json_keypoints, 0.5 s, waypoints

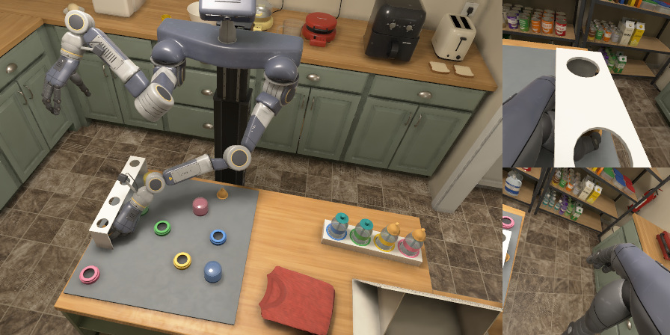R 400 -416 404, 0 0 -100, 91 -42 0, 96, tips 15 -12 123, 21 106 124, 4 106 125, -13 107 122, -28 104 102. L 602 -300 28, 13 -73 -67, -99 -16 -1, 25, tips 16 -27 124, 23 -66 125, 7 -68 125, -10 -40 62, -21 -39 56. Base. Camera 1206 244 1113, -68 -7 -73, -17 98 7
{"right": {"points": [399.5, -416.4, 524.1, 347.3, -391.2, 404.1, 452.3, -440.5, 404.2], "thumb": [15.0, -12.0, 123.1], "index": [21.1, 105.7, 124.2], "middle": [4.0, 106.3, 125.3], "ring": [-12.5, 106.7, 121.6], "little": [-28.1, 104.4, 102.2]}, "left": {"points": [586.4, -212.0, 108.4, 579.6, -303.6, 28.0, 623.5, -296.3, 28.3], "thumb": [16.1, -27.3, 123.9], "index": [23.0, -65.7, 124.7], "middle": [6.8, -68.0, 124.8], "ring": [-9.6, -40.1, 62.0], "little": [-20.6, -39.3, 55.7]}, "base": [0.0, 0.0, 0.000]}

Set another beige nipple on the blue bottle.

{"right": {"points": [399.7, -416.3, 524.2, 347.6, -391.3, 404.1, 452.6, -440.5, 404.2]}, "left": {"points": [578.8, -166.7, 146.7, 580.9, -256.6, 66.2, 606.6, -252.3, 66.3], "thumb": [15.3, -31.3, 123.2], "index": [23.3, -64.0, 125.0], "middle": [6.1, -63.9, 124.3], "ring": [-9.5, -40.9, 57.8], "little": [-21.0, -40.3, 52.3]}, "base": [0.0, -0.1, 0.000]}
